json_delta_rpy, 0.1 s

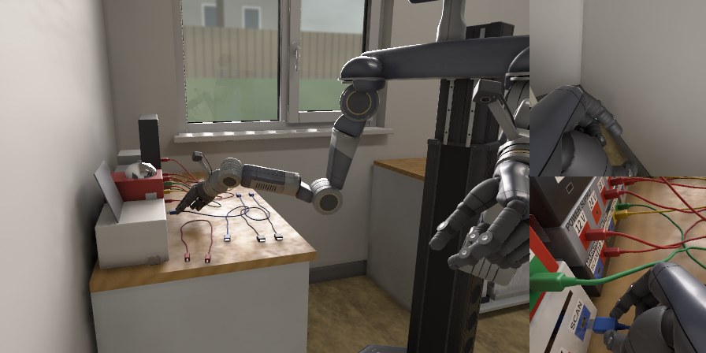R 465 -607 801, 68 -31 -67, -48 -87 -9, 4, tips 13 33 124, 16 59 125, 7 45 62, -10 43 56, -22 42 51. L 526 265 995, 56 -47 -68, -65 -76 -1, 18, tips 15 -24 124, 15 -71 125, 6 -43 74, -10 -40 66, -21 -39 60. Base. Camera 934 437 1175, -60 -76 -23, -79 62 0

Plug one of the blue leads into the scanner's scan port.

{"right": {"position": {"x": 0.9, "y": 0.1, "z": 0.8}, "rotation": {"roll": -0.4, "pitch": 0.1, "yaw": -0.8}, "grip": 0.00}}
